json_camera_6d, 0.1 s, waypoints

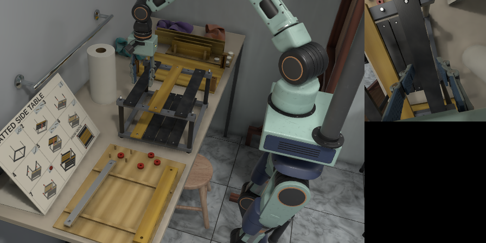R -152 -161 1543, -7 78 63, -97 -21 15, 54. Camera 1049, 7 -77 -63
{"arm": {"position": [-0.152, -0.161, 1.543], "rotation": [-0.252, 0.596, -0.763, -0.965, -0.210, 0.155], "gripper": 0.054}}

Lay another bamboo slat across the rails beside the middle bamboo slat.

{"arm": {"position": [-0.148, -0.182, 1.513], "rotation": [-0.253, 0.599, -0.760, -0.965, -0.212, 0.155], "gripper": 0.062}}
